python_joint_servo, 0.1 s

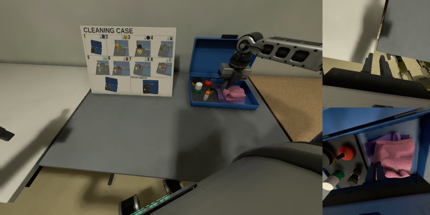R joints 77 84 -84 94 -92 82 -142, 387 -484 827, 0 1 -100, -47 -88 -1, 5. L joints 96 67 -88 111 95 -96 16, 402 303 922, 0 0 -100, -47 -88 0, 20. Torso joints 330. Base. Head -23 50. Camera 111 -30 1198, 59 -25 -77, -39 -92 0
right.servo_j([1.338, 1.457, -1.470, 1.634, -1.600, 1.440, -2.475])
right.gripper.move(0.005)
left.servo_j([1.668, 1.171, -1.527, 1.937, 1.659, -1.682, 0.279])
left.gripper.move(0.020)
torso.move(0.330)
base.move(0.000, 0.000, 0.000)
head.move(-0.403, 0.872)

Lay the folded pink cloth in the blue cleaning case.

right.servo_j([1.325, 1.477, -1.464, 1.624, -1.538, 1.387, -2.514])
right.gripper.move(0.025)
